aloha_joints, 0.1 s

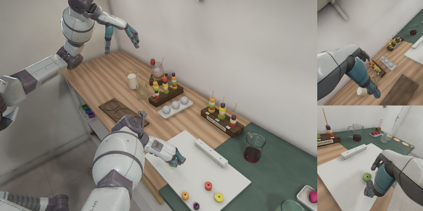R joints 125 46 -103 119 -133 90 -47, 738 -157 42, 22 19 -96, 64 -77 0, 25, tips 24 27 133, 25 89 135, 8 54 93. L joints 114 50 -38 112 68 -112 45, 689 274 398, 0 0 -100, -100 0 0, 119, tips 22 14 152, 30 -130 154, 6 -130 154. Torso joints 363. Base. Camera 584 -700 756, 19 78 -60, 94 -32 -11
[1.984, 0.865, -0.656, 1.950, 1.186, -1.961, 0.778, 1.00, 0.022, 0.014, 0.152, 0.030, -0.130, 0.154, 0.006, -0.130, 0.154, 2.178, 0.797, -1.802, 2.085, -2.322, 1.570, -0.813, 0.21, 0.024, 0.027, 0.133, 0.025, 0.089, 0.135, 0.008, 0.054, 0.093, 0.363, 0.000, 0.000, 0.000]

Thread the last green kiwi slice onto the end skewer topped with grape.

[1.985, 0.865, -0.656, 1.951, 1.187, -1.962, 0.779, 1.00, 0.022, 0.014, 0.152, 0.030, -0.130, 0.154, 0.006, -0.130, 0.154, 2.151, 0.780, -1.811, 2.053, -2.349, 1.552, -0.804, 0.21, 0.024, 0.026, 0.133, 0.025, 0.089, 0.135, 0.008, 0.054, 0.093, 0.363, 0.000, 0.000, 0.000]
